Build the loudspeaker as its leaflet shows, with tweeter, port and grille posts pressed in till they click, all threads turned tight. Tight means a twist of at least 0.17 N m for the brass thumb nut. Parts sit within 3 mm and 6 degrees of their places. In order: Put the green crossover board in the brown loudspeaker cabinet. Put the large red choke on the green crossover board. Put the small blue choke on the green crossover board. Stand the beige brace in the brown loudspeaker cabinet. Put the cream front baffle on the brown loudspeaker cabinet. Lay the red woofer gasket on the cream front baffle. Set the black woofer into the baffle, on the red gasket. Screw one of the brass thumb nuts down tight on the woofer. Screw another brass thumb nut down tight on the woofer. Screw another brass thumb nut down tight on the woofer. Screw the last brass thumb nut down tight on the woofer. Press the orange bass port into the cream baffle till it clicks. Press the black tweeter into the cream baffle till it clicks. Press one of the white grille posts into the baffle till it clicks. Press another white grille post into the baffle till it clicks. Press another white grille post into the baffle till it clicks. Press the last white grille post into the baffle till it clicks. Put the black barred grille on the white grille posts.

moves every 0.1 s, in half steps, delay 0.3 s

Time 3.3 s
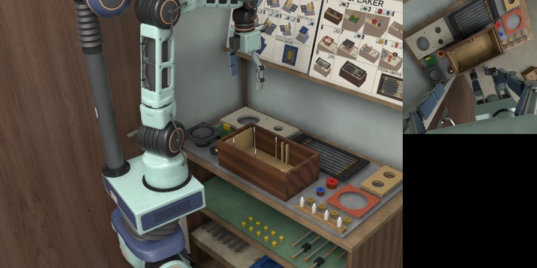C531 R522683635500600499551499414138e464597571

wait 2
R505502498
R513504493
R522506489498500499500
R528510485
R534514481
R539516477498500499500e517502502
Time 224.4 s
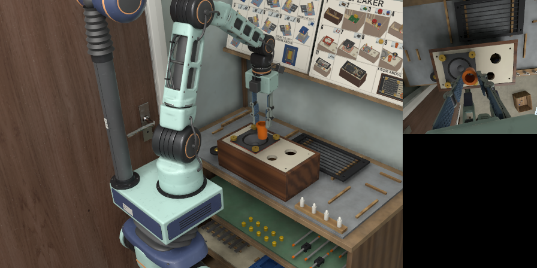C531 R536720630500600500575500434040e485601577

R512518459497510500500
R506528482498504499500
R502528497
hold
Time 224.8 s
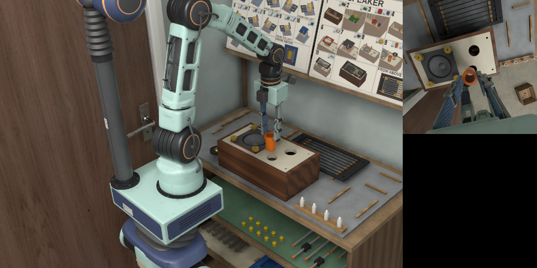C531 R540721615500600500567500426040e485599572

R500502500
R500500500
hold
hold
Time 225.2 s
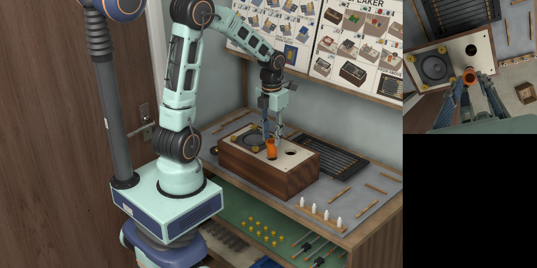C531 R541725614500600500567499426040e486600573

R500510500
R500518500
R500520500
R500514500
R502508501
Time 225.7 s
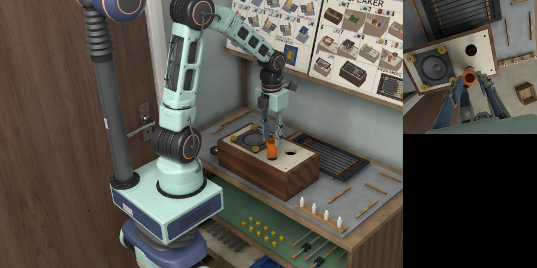C531 R541727614500600499567499426040e487601574

hold
R500500500
hold
R500502500500500500490
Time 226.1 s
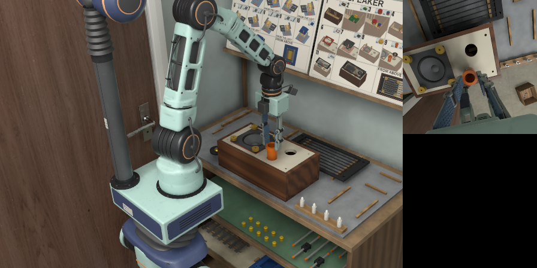C531 R541729614500600500567499426040e488601575

R500516500
R500532500
R500542500
R500544500
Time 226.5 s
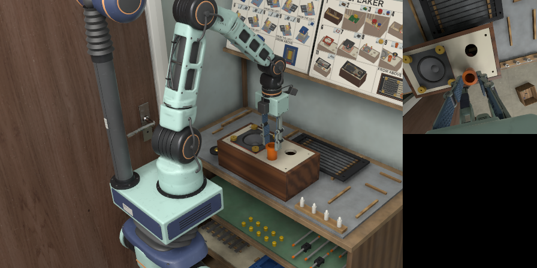C531 R541730614500600500567499426040e489601576

R500538500
R501530498
R501524498
R500532500
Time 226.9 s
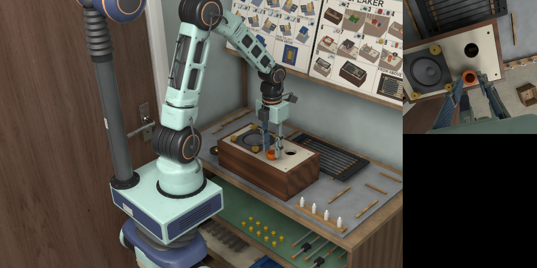C531 R541738614500600499567499426040e493604581

R500534500
hold
R500518500
R500508500
